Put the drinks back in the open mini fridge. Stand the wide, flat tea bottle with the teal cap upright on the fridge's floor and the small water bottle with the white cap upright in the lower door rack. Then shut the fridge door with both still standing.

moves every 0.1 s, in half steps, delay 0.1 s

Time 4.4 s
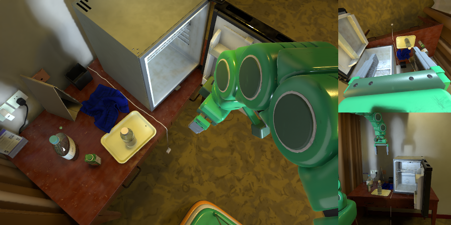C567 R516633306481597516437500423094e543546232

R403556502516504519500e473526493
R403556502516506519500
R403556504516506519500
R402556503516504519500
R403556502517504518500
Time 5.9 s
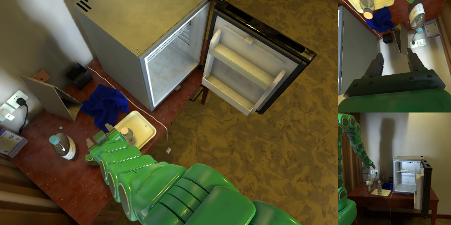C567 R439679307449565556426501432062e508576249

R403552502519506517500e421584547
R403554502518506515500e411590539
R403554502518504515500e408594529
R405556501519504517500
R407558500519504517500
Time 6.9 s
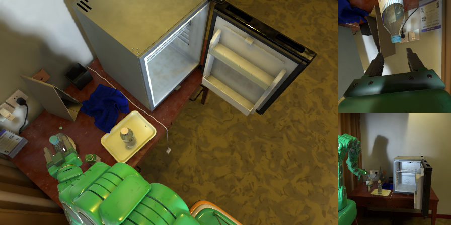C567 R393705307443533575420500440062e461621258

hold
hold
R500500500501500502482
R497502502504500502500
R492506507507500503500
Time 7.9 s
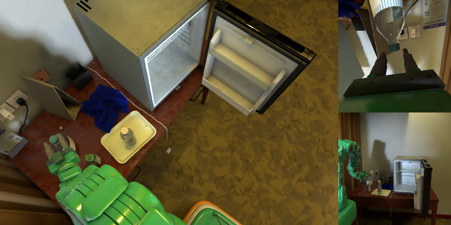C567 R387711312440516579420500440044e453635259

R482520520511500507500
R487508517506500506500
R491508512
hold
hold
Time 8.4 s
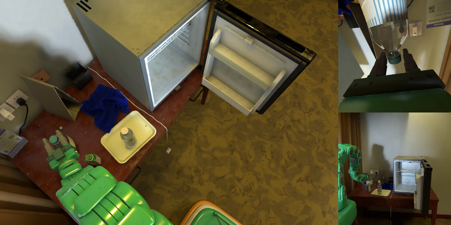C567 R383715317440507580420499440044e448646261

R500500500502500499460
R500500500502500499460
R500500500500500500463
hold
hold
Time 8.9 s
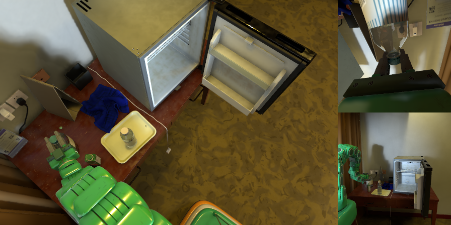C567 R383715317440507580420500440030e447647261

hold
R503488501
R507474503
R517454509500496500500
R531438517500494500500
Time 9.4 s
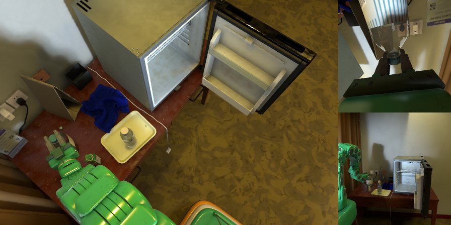C567 R385710318439507579421500439029e451642262

R547424528500490500500
R559420537500488500500
R567422539501488502500
R571424542501488502500
R572430539500486500500
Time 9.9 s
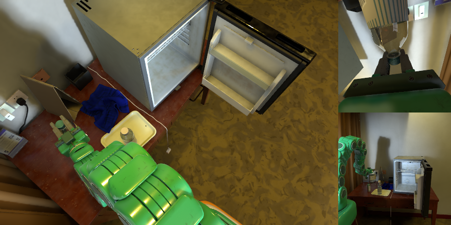C567 R399692326432507573427500432029e467626271

R575432539500486500500
R577434540501486502500
R581434538501486502500
R586444535500486500500
R588450531500486500500
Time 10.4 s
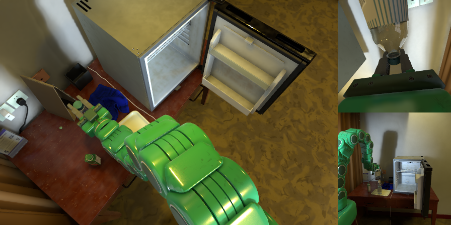C567 R420675336423507563436500423030e493609280

R593454528500486500500e609464526
R599464525500486500500
R602478519501488502500
R603490513501488502500
R605500508500490500500
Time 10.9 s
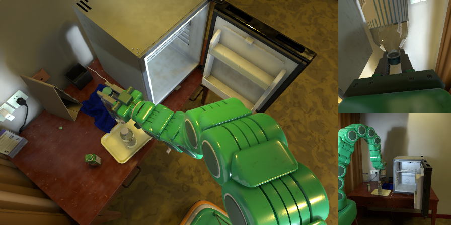C567 R449667343415507552447500415030e525600288

R605512505500492500500
R603524504
R601532505501498502500
R599540514
R593546524501502502500
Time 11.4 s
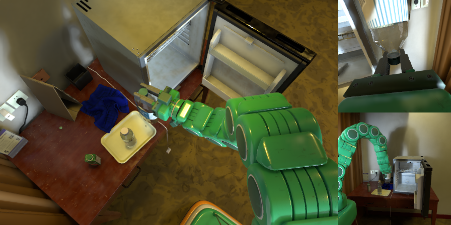C567 R477674344413507549451500413029e543604293

R588550539500508500500
R582552549500512500500
R577550559502514499500
R569554566500514500500
R561554571500516500500
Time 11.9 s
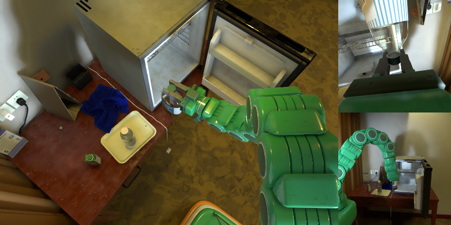C567 R497687357417507556444500417029e555615303

R552552576500516500500
R534544577500514500500
R512532572500512500500
R496520551499508498500
R487506529
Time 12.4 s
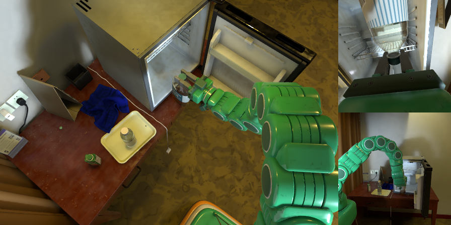C567 R506700378424507565435500424029e563630315

R488498512
hold
hold
hold
R492500507
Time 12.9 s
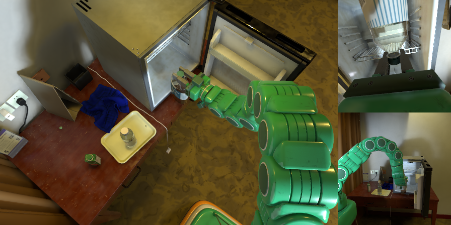C567 R504700379425507566434500425029e561630316

R484500516500502500500
R472500531
R460500542500502500500
R451500550500504500500
R447500552
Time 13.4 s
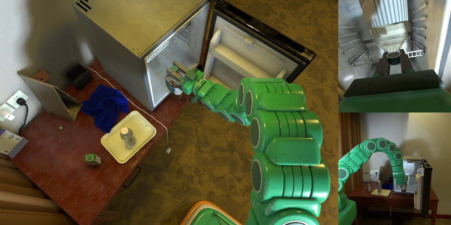C567 R497700387425507566434500425029e556631318

R446502553500504500500
R447502555
R447500555500504500500
R447500552
R451500550500504500500
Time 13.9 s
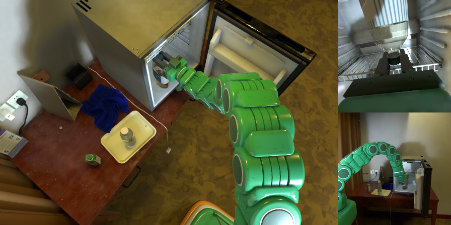C567 R482700401427507568432500427029e544635324

R457504544
R467506531
R482504520500502500500
R493510509
R499512503
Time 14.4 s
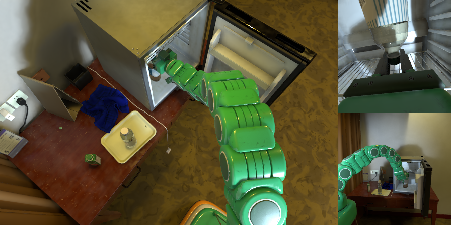C567 R473701410428507569431500428029e534640328

R500508500
hold
hold
R500502500500500500527
hold
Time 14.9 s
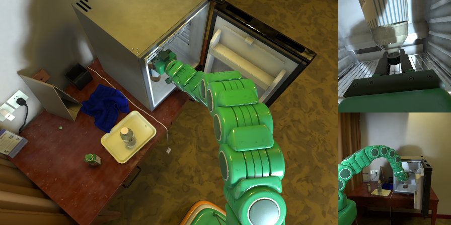C567 R473703410428507570430500428029e534641329

hold
hold
hold
hold
R504498495
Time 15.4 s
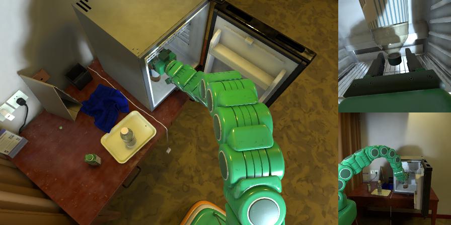C567 R473703410428507570430500428056e534641329

R511498487
R526498473
R544496457
R559492442500500500522
R567494432
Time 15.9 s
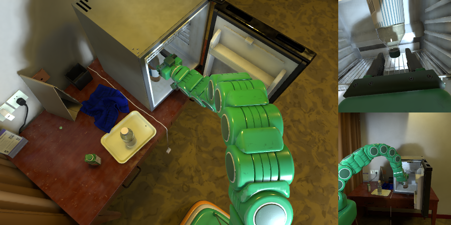C567 R482702401429507570430500429062e542637325

R565498433
R556500441499500498500
R542500445494504494500
R530506440487510489500
R518512440481516483500
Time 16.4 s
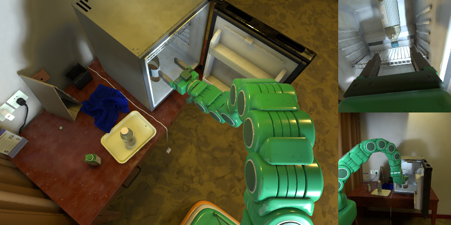C567 R495703386431512572428500431078e551632318

R507512442477518481500
R498510445476518479500
R492512444474520480500
R488512444473520481500
R483512445472520484500
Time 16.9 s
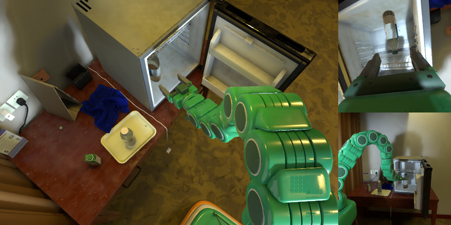C567 R496707369451541577415500447078e540614302

R479512441472522484500
R474512436472522484500
R469506432471522487500
R465508425472524489500
R461508419473526490500
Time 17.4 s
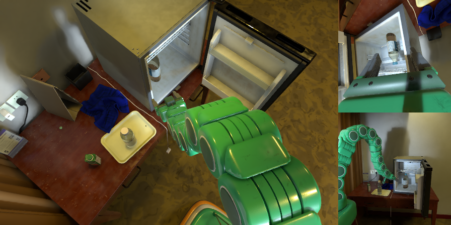C567 R491710353471563572407500463079e521603289

R457504412474526492500
R454502406478524494500
R451504406482524497500
R448510405485522498500
R445514407490518499500
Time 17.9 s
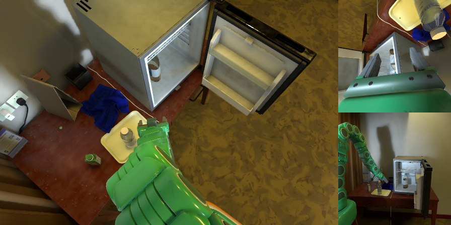C567 R478712325492578562401500487078e484597256

R440520419497516499500
R436532431504514500500
R435544453514510501500
R440552477522504501500
R448556494523500500500
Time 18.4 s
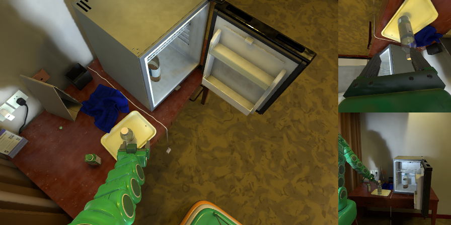C567 R462722309499572569400500498078e458617227

R455550506523500500500
R464542510522498501500
R477528509514498501500
R489518504509500499500
hold
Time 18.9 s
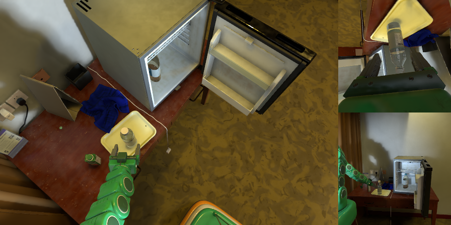C567 R454733310498560580400500497078e448641213

hold
hold
hold
R500504507503500501494
R499508514
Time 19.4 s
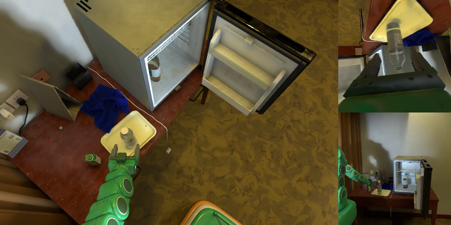C567 R453733310498560580400500497078e448642212

R498516524507500500494e492528518
R497524534513498499500
R496530540516498500500
R494530545517500501500
R497526541513500502500
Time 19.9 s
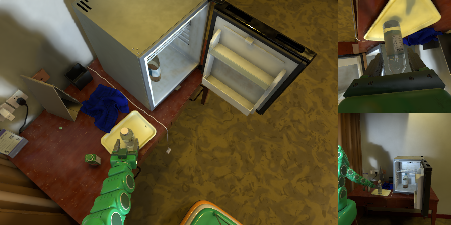C567 R453739319498551586400500497067e446651218

R500520535507498500500
R499510526
R499506517
hold
hold
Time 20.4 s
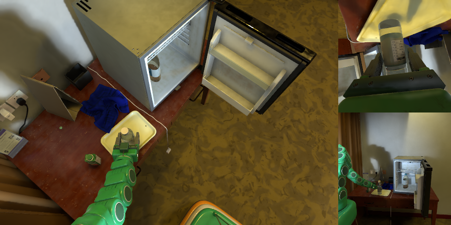C567 R452743327497547588400500497067e445656228

R500500500
R500500500500500500494
R500500500
hold
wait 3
R500500500500500500494
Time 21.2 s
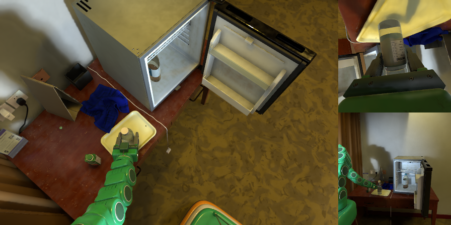C567 R452743327497547588400500497061e445656229

hold
R501500502500500500494
hold
R500500500
hold
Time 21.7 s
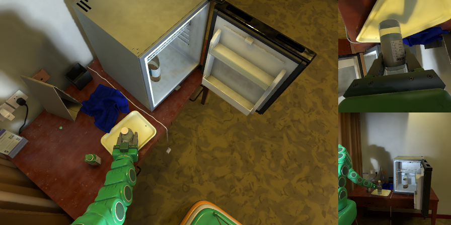C567 R452743327497547588400500497053e445656229

R500500500500500500494
hold
hold
R501488502500500500504
R505474501500502500500
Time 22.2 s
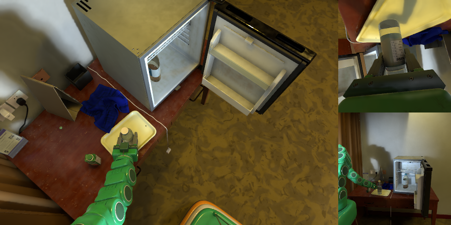C567 R452743327497547588400500497052e445656229

R519456505502504499500
R537442511502508499500e514462492
R565442520500514500500e520462502
R590450526500520500500e523468519
R601460529502522499500e523472535
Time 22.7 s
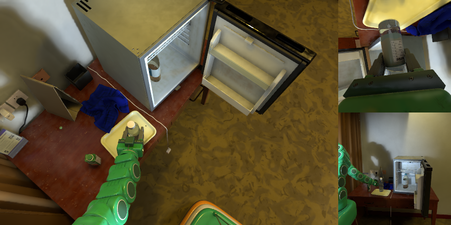C567 R463731330504548588400500505052e448648227

R603466529503522501500e524474544
R605472528503522501500e527480549
R608476529500522500500e529482553
R608480529500522500500
R608480529502522499500
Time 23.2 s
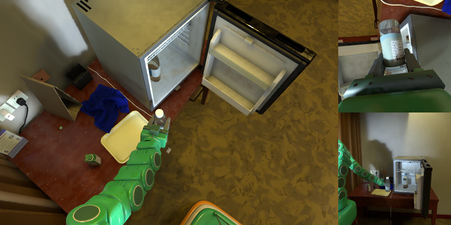C567 R491723339521548585403500524052e455641239

R608480529502520499500
R607482527500520500500
R604484527500520500500
R605484528502520499500e542494554
R603484529502520499500
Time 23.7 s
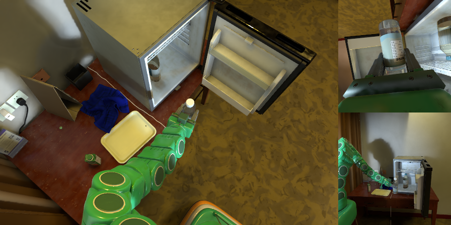C567 R520718347537547580410500543052e466636257

R602484530500520500500
R603484532500518500500
R599486534500516500500
R589490536502514499500
R573492536502510499500e546502547
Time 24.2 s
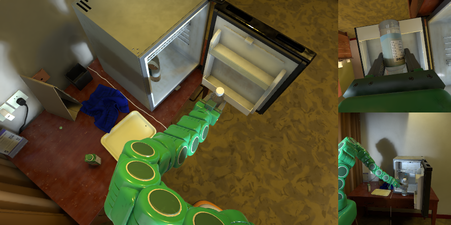C567 R550714358552547572419500559052e483634277

R545494529500506500500
R524498521
R511498510
hold
hold
